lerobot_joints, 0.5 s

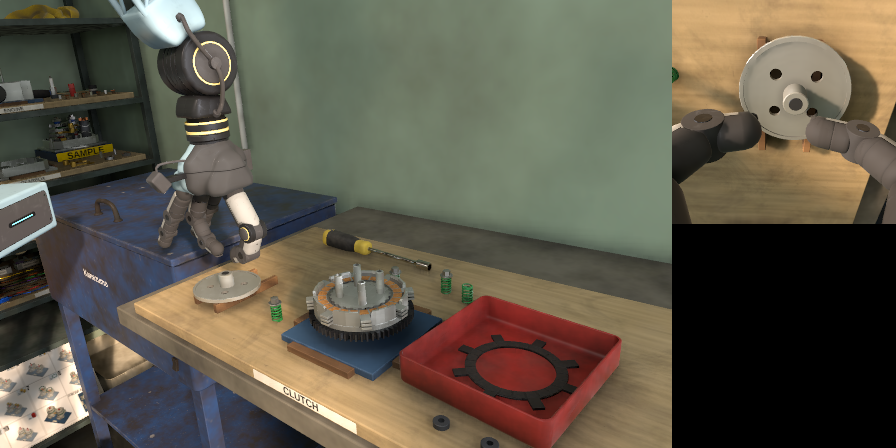R joints 19 24 39 134 -31 31 -96, 500 121 86, 1 -1 -100, -78 62 -1, 30, tips 0 -28 157, 30 125 157, 0 25 160, -30 123 158. Torso joints 498. Camera 723 -590 371, -7 94 -32, 100 5 -7
{"j1.pos": 18.8, "j2.pos": 24.1, "j3.pos": 39.0, "j4.pos": 133.7, "j5.pos": -31.3, "j6.pos": 30.5, "j7.pos": -96.1, "grip.pos": 20, "thumb_x.pos": 0.0, "thumb_y.pos": -27.8, "thumb_z.pos": 157.5, "index_x.pos": 30.3, "index_y.pos": 124.6, "index_z.pos": 156.8, "middle_x.pos": 0.0, "middle_y.pos": 25.5, "middle_z.pos": 160.1, "ring_x.pos": -30.3, "ring_y.pos": 123.1, "ring_z.pos": 158.5, "t1.pos": 497.8}

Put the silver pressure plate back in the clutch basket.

{"j1.pos": 18.2, "j2.pos": 24.0, "j3.pos": 39.1, "j4.pos": 134.6, "j5.pos": -31.3, "j6.pos": 29.9, "j7.pos": -95.3, "grip.pos": 20, "thumb_x.pos": 0.0, "thumb_y.pos": -27.7, "thumb_z.pos": 157.5, "index_x.pos": 30.3, "index_y.pos": 124.9, "index_z.pos": 157.3, "middle_x.pos": 0.0, "middle_y.pos": 25.8, "middle_z.pos": 160.2, "ring_x.pos": -30.3, "ring_y.pos": 125.6, "ring_z.pos": 155.9, "t1.pos": 497.8}
